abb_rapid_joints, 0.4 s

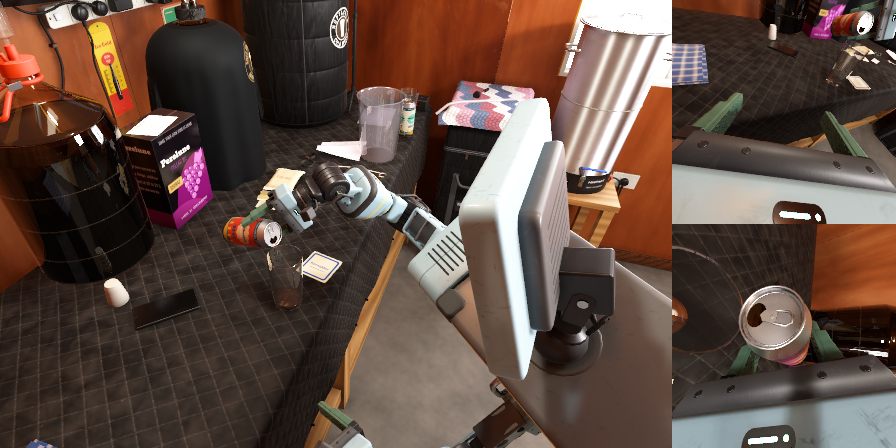R joints -6 65 75 125 -106 68 -72, 439 -558 185, 88 -9 -47, 47 -8 88, 64. L joints 110 26 -68 112 70 -42 14, 510 -99 148, 28 -89 -37, -95 -30 0, 110. Torso joints 308. Camera 578 208 789, -32 -72 -61, -91 41 0
T_ROB_R: MoveAbsJ [-6.2,64.7,75.0,124.8,-106.2,67.8,-72.3], vmax, fine, tool0;
T_ROB_R: g_MoveTo 63.6;
T_ROB_L: MoveAbsJ [109.6,25.7,-68.2,111.9,69.5,-41.7,14.4], vmax, fine, tool0;
T_ROB_L: g_MoveTo 109.5;
Set_torso [307.7];

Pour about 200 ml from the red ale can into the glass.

T_ROB_R: MoveAbsJ [-6.2,63.6,74.6,126.2,-108.5,66.0,-73.2], vmax, fine, tool0;
T_ROB_R: g_MoveTo 57.6;
T_ROB_L: MoveAbsJ [109.6,25.8,-68.2,112.0,69.5,-41.7,14.4], vmax, fine, tool0;
